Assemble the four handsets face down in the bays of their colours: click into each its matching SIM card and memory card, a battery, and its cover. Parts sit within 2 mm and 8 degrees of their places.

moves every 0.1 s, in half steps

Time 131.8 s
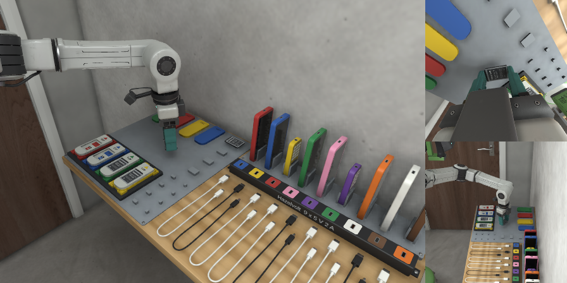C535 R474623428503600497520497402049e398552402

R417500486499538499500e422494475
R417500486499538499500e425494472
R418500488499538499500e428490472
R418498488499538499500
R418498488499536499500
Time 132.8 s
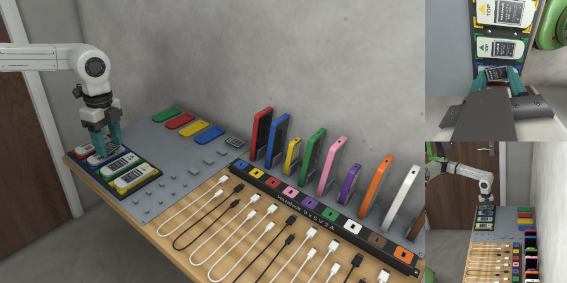C535 R436623422503600494455496411049e364548386

R469514494499538499500e485490490
R483514497499538499500
R493512499500528500500
R497504500500514500500
hold
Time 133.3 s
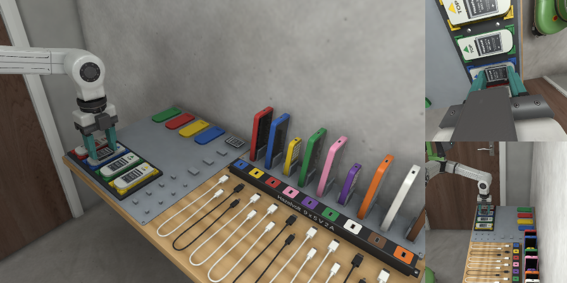C535 R431627421502600492433496426049e362546384

hold
hold
R500506500
R501510501
R500508503
R500502506
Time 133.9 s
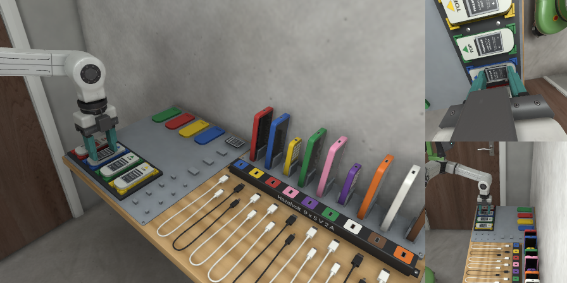C535 R431628422502600492433496426049e362547384

R500500508
R500500511
R500502508504500501500
R500502506510500502500
R501504504514500503500
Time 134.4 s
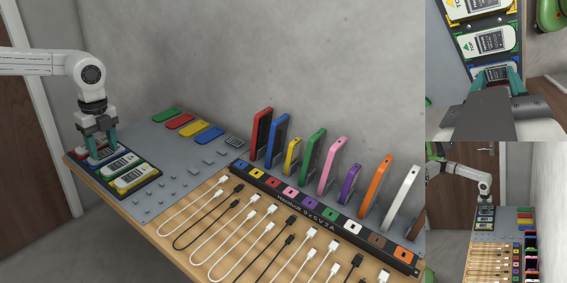C535 R431628423501600496433497426049e362547385

R501504504511498503500
R500504500507498501500
R500502497
R501502496
hold
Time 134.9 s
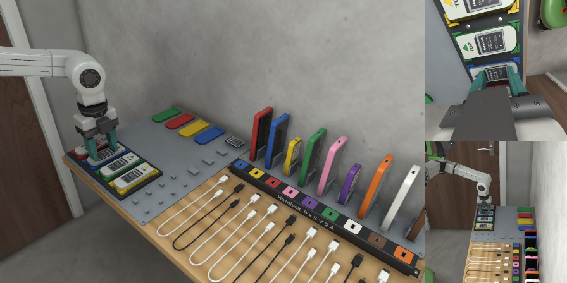C535 R431628422500600500433500425049e362547384

hold
hold
R500502500500500500510
R500502500500500500505
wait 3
R500502497
R500498497
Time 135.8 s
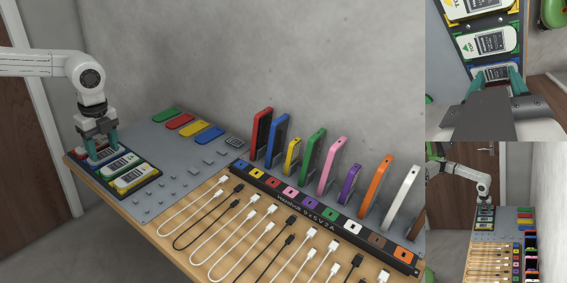C535 R431628422500600500433500425054e362547384

R500492497
R499490499
hold
R500498500
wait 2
R500500500500458500466
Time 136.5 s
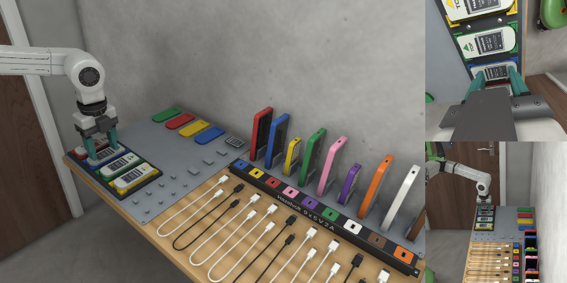C535 R431627422500600500433500425054e361546384

R500500500500414500500e499520490
R500500500500394500500
R501498499500392500500
R499500499500392500500
R500500500500392500500e502532484
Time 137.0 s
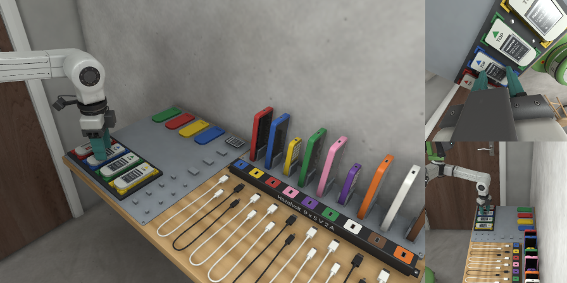C535 R431627422500600500516500401039e361554380

R500500500500394500500
R500500500500400500500
R499502499500436500500
R499508499500476500500
R501516499500496500500
